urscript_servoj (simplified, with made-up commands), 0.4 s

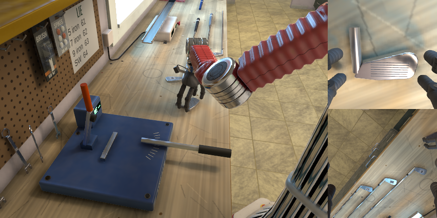R joints 108 12 -87 85 107 -98 -16, 472 15 479, 0 0 -100, 0 100 0, 126, tips 18 -74 147, 18 74 147, -18 74 147, -18 -74 147. L joints 32 36 -44 80 -134 85 -40, 497 304 26, 0 0 -100, 39 -92 0, 100, tips 18 59 147, 18 -57 147, -18 -57 147, -18 57 147. Torso joints 684. Camera -189 850 639, 68 -41 -60, -50 -86 2
right: servoj([1.8871, 0.2124, -1.5259, 1.4814, 1.8706, -1.7061, -0.2736])
right: rq_move(0)
right: set_thumb([0.018, -0.074, 0.147])
right: set_index([0.018, 0.074, 0.147])
right: set_middle([-0.018, 0.074, 0.147])
right: set_ring([-0.018, -0.074, 0.147])
left: servoj([0.5569, 0.6200, -0.7614, 1.3977, -2.3338, 1.4921, -0.7013])
left: rq_move(52)
left: set_thumb([0.018, 0.059, 0.147])
left: set_index([0.018, -0.057, 0.147])
left: set_middle([-0.018, -0.057, 0.147])
left: set_ring([-0.018, 0.057, 0.147])
set_torso([0.684])

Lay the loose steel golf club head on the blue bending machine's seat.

left: servoj([0.5541, 0.6083, -0.7698, 1.3660, -2.3415, 1.4655, -0.7111])
left: rq_move(49)
left: set_index([0.018, -0.059, 0.146])
left: set_middle([-0.018, -0.059, 0.146])
left: set_ring([-0.018, 0.059, 0.146])
